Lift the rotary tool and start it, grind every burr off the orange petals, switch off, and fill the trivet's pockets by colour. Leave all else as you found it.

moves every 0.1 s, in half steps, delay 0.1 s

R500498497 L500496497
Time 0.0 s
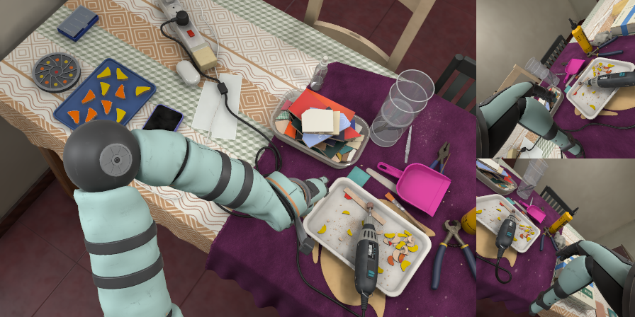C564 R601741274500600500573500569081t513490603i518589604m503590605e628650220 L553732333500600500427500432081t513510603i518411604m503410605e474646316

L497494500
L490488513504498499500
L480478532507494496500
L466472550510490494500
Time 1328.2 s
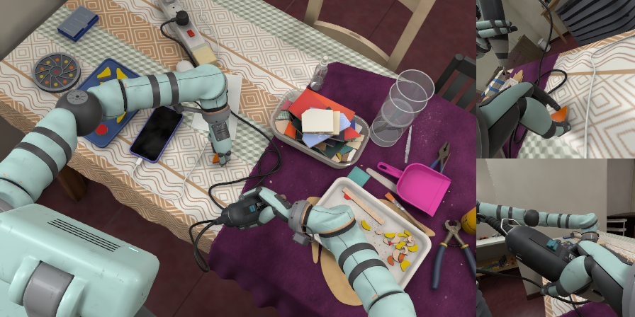C564 R522752337418553478464482591013t508514606i516545602m504534592e578703262 L513787386500600500458500591017t513482605i513440606m505463557e442728379

Lm500500504
hold
hold
hold
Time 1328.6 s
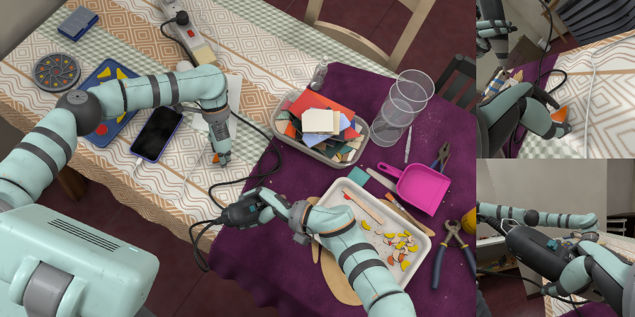C564 R522752337418553478464482591013t508514606i516545602m504534592e578703262 L513787386500600500458500591019t513483605i513439606m505464561e442728379

hold
L497486497m500500501
L497476497
L497474497e503482503
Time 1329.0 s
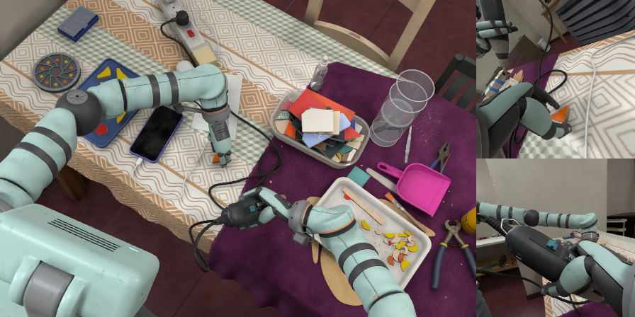C564 R522753337418553478464482591013t508514606i516545602m504534592e578703262 L513786386500600500458500591019t513483605i513439606m505464562e441728379

L497476497
L497482497
hold
hold
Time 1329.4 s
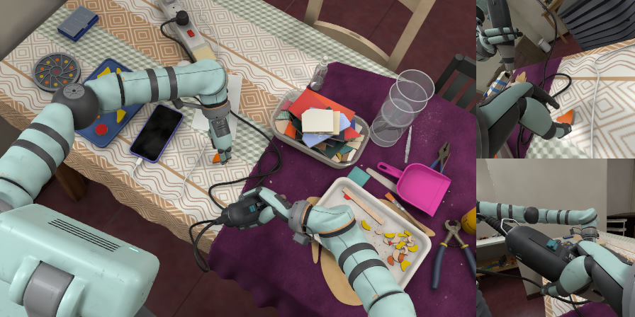C564 R522752337418553478464482591013t508514606i516545602m504534592e578703262 L513782386500600500458500591019t513483605i513439606m505464562e440724380

hold
Lt503498500i500498500
Lt522488499i500484499m500501509
Lt540471489i502464493m498479537
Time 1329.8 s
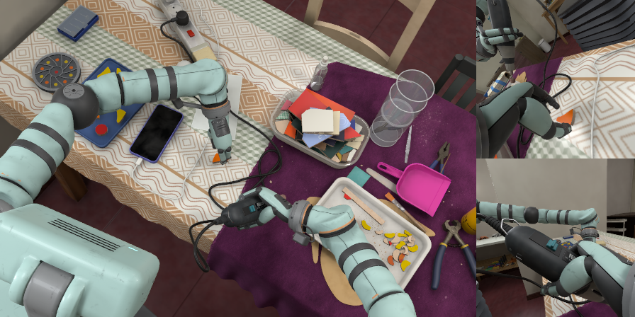C564 R522752337418553478464482591013t508514606i516545602m504534592e578703262 L513782386500600500458500591019t515482605i513437606m505464563e440724380

Lt540455475i507452482m498435539
Lt520447464i508459478m499410511
Lt496455466i507479486m501428486
Lt488473479i504492493
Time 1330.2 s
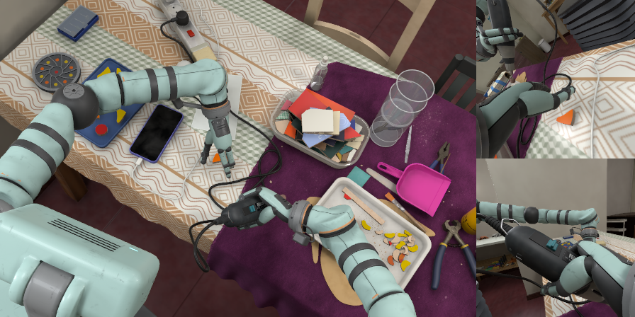C564 R522752337418553478464482591013t508514606i516545602m504534592e578703262 L513782386500600500458500591030t561441583i518390591m503406606e440724380

Lt495492493i502497497m500495496
Lt496501503i501503503m500520513
Lt494509511i502512510m500562516
Lt486513514i502518513m501586484
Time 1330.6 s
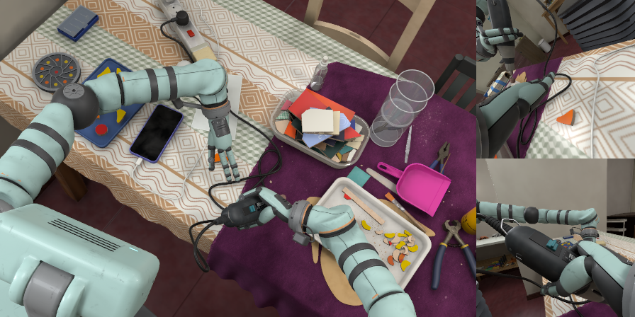C564 R522752337418553478464482591013t508514606i516545602m504534592e578703262 L513782386500600500458500591023t551416564i522383585m504379593e440724380

Lt480515512i501519513m501567454
Lt484510506m501532455
Lt489504501i500508504
Lt497502500i500505502m500501494
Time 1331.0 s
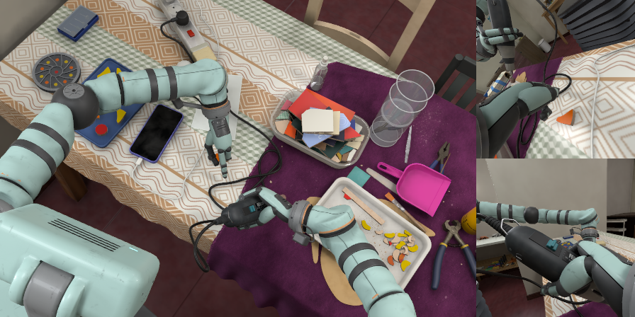C564 R522752337418553478464482591013t508514606i516545602m504534592e578703262 L513782386500600500458500591000t531431580i524403600m505466564e440724380

Lt499503500m500500495
L497496500500498500500m500499496
L494496502498492504500
L491496505496482508500e502510496
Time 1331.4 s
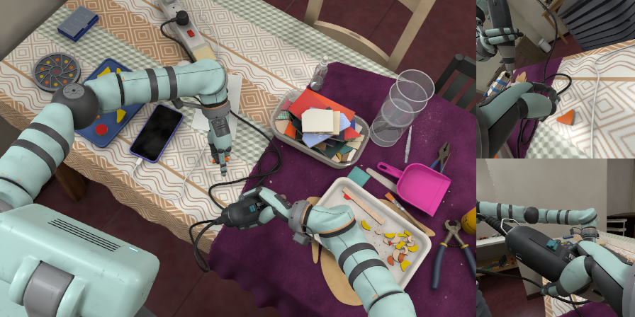C564 R522752337418553478464482591013t508514606i516545602m504534592e578703262 L513782386499600499457500590000t528434579i524408602m505467555e440724380

L487496509493470514500e496512498
L482496513491462518500
L480496517490456522500
L480494517490454522500
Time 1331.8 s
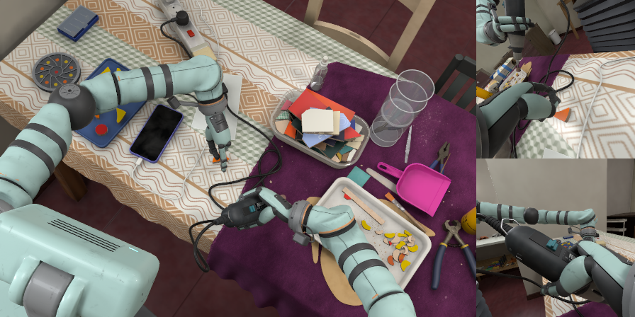C564 R522753337418553478464482592013t508514606i516545602m504534592e578703262 L510782389489599492437499577000t528435580i524408602m505466554e437725381

L479494515490454522500
L479496515490456522500e493506501
L482496516490458519500
L483498511491464518500
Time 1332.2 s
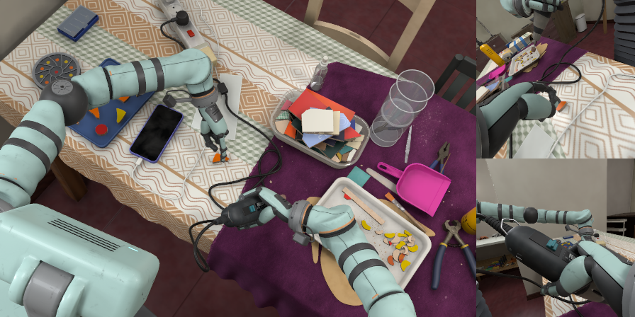C564 R522752337418553478464482592013t508514606i516545602m504534592e578703262 L506782392478595480417492555000t528435580i524408602m505466554e435724382

L487496509495476512500
L491494505498486507500
hold
hold
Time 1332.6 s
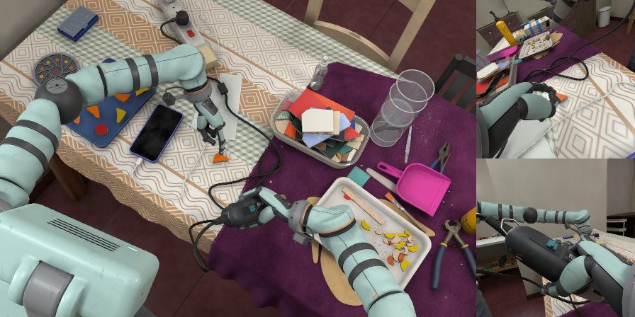C564 R522753337418553478464482592013t508514606i516545602m504534592e578703262 L503782395474592470408486537000t528435580i524408602m505466554e432724383

hold
hold
hold
hold
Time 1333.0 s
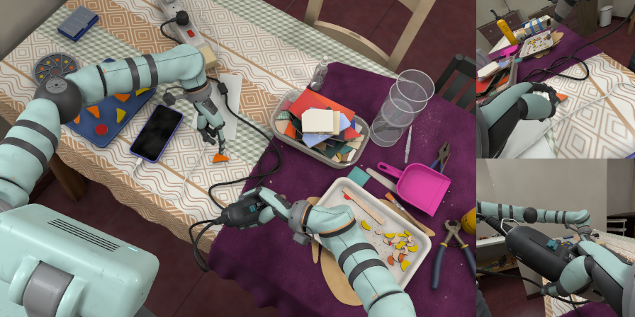C564 R522753337418553478464482591013t508514606i516545602m504534592e578703262 L503782395474592471408486537000t528435580i524408602m505466554e432724383

hold
hold
hold
R495496504502502499500 L499506496
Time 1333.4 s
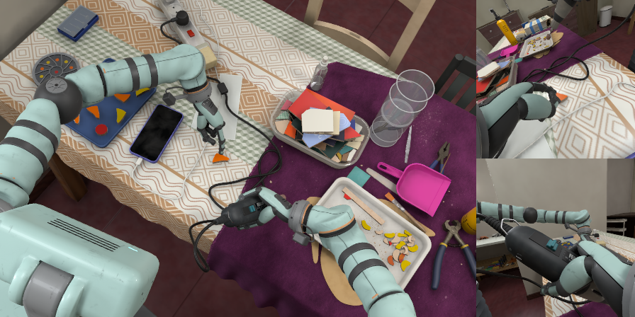C564 R522752337418553478464482591013t508514606i516545602m504534592e578703262 L503782395474592471408486537000t528435580i524408602m505466554e432724383

R488498510502504499500 L499514496499500498500
R480500520501508502500 L499516496
R474502528503510503500 L499516496
R470504533504510502500 L497514497
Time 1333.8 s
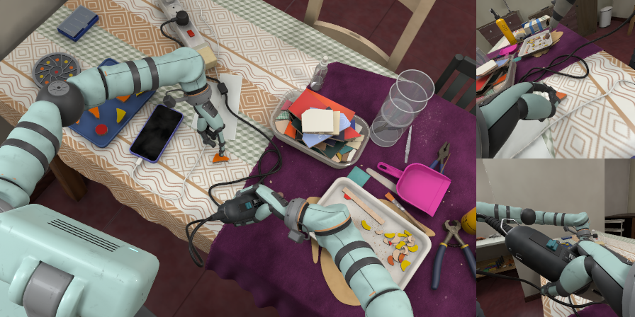C564 R520753340417552481467481592013t508514606i516545602m504534592e578704264 L504785394474592470408487538000t528435580i524408602m505466554e433726382

R469504534504512502500 L497512497
R467504536503514503500 L497514497
R469506534503512503500 L499516496
R470506536504512502500 Li497502501
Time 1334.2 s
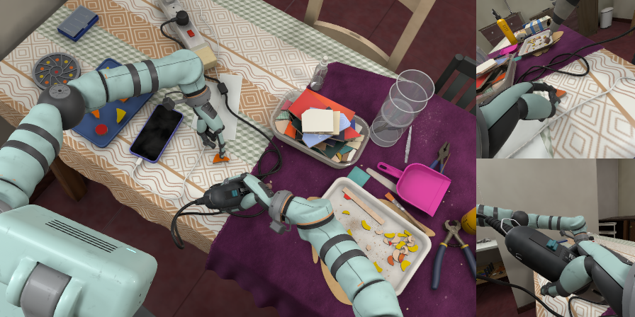C564 R512755349414550490476479595013t508514606i516545602m504534592e575710270 L504786395476592469408489537000t528435580i527406601m505466554e434728381

R471506537504514502500 Li496504502
R470506536504514502500 Li493504502
R469504534504512502500 Li493505502
R470504536503512503500 Li492506503
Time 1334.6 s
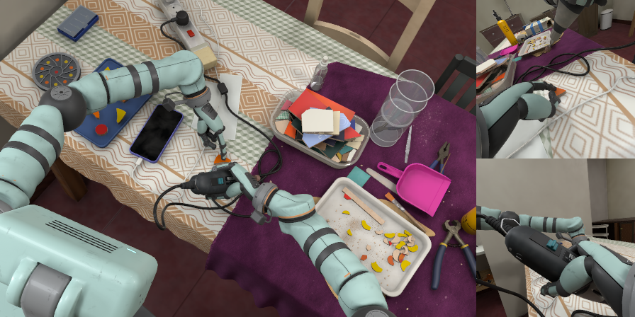C564 R505758357413549499485476596013t508514606i516545602m504534592e572716275 L504787394477592468408490538000t528435580i529403600m505466554e434728381

R472504535503512503500 Li491508504
R475504529503510500500 Li491509504
R481506521503508500500 Li492508503
R486504514 Li492509504
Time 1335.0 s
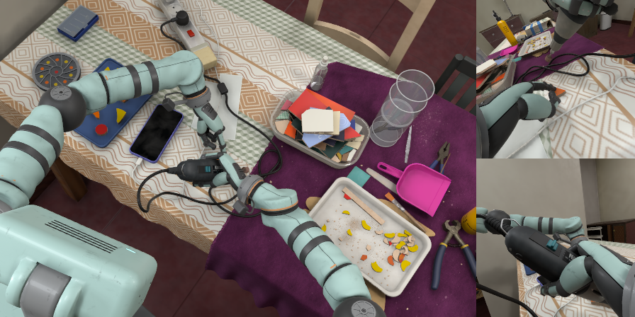C564 R500759364412547505492474596013t508514606i516545602m504534592e569720278 L504787394477592468408490538000t528435580i528403600m505466554e434728381

R491504511 L496510498i491510504
R494506508
R495506507 Li491511504
R494504508 Li490512504
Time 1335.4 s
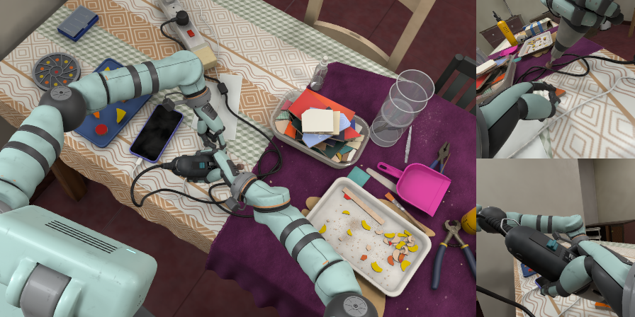C564 R497761367412547507493473596013t508514606i516545602m504534592e567723280 L504787394477592468408490538000t528435580i528403600m505466554e434728381

R494504508 Li490513504
R492506506 Li490513504
R492506506 Li489514504
R494504508
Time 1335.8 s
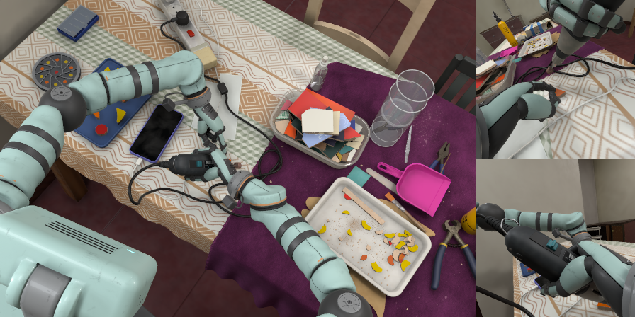C564 R496763369412546507494473596013t508514606i516545602m504534592e565725282 L504787394477592468408490538000t528435580i527404600m505466554e434728381

R494504508 Li489514504
R494506508 L494512500505500509500
R494506508
R497502505499502498500 Li490514504
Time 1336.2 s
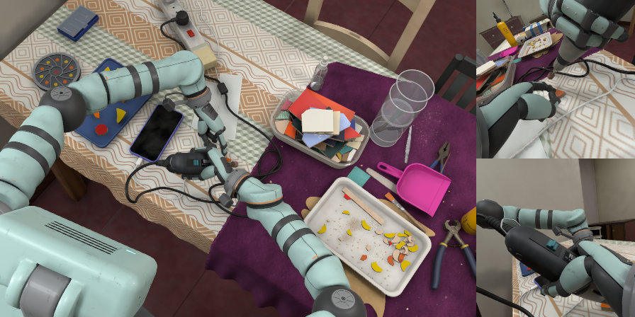C564 R494766371412546507494473596013t508514606i516545602m504534592e562727284 L504787394477592469408490539000t528435580i525405600m505466554e434728381

R498500504 Li490515505
hold
Li490516505
Li490518505
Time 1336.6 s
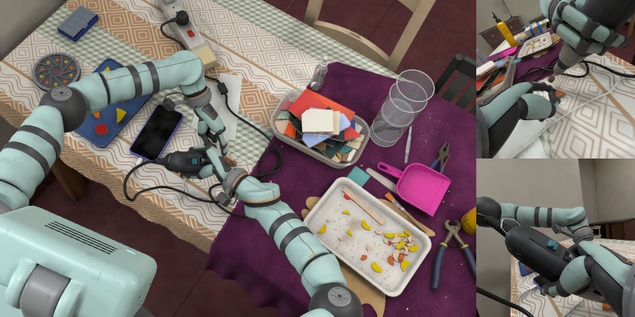C564 R494766372412547507494474596013t508514606i516545602m504534592e562728285 L504787394477592468408491539000t528435580i525405601m505466554e434728381

hold
R500496500 Li490518505
hold
Li490518504
